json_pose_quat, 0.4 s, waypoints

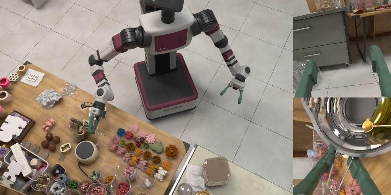R 412 -533 601, 79 -52 -33, -24 23 -94, 22. L 371 307 459, 71 -70 -7, -70 -71 9, 100. Camera 1061 -321 2018, -47 8 -88, 26 97 -5
{"right": {"position": [0.412, -0.533, 0.601], "rotation": [0.288, -0.365, 0.730, -0.501], "gripper": 0.022}, "left": {"position": [0.371, 0.307, 0.459], "rotation": [0.288, 0.688, -0.247, 0.618], "gripper": 0.100}}

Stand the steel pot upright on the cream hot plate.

{"right": {"position": [0.418, -0.541, 0.603], "rotation": [0.264, -0.377, 0.777, -0.429], "gripper": 0.013}}
